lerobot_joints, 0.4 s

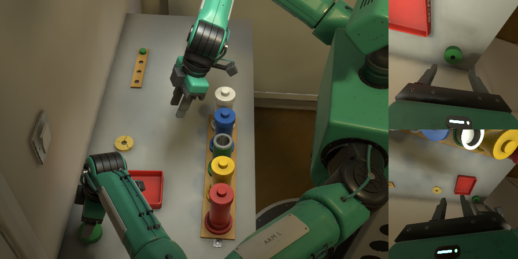R joints 111 19 -92 112 -87 77 -118, 497 49 236, 29 20 -94, -55 84 1, 35. L joints 104 54 -111 103 77 -71 68, 650 330 90, 32 10 -94, -28 96 1, 80. Torso joints 543. Camera 267 815 1085, 15 -63 -76, -97 -24 1
{"right_j1.pos": 111.4, "right_j2.pos": 19.3, "right_j3.pos": -91.6, "right_j4.pos": 112.4, "right_j5.pos": -87.1, "right_j6.pos": 76.8, "right_j7.pos": -118.2, "right_grip.pos": 32, "left_j1.pos": 103.9, "left_j2.pos": 53.7, "left_j3.pos": -110.6, "left_j4.pos": 102.7, "left_j5.pos": 77.5, "left_j6.pos": -71.3, "left_j7.pos": 67.7, "left_grip.pos": 72, "t1.pos": 542.7}

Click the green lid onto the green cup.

{"right_j1.pos": 109.6, "right_j2.pos": 28.6, "right_j3.pos": -92.6, "right_j4.pos": 108.2, "right_j5.pos": -86.6, "right_j6.pos": 77.1, "right_j7.pos": -131.7, "right_grip.pos": 32, "left_j1.pos": 102.0, "left_j2.pos": 52.1, "left_j3.pos": -112.6, "left_j4.pos": 101.3, "left_j5.pos": 74.9, "left_j6.pos": -68.2, "left_j7.pos": 71.2, "left_grip.pos": 72, "t1.pos": 543.0}
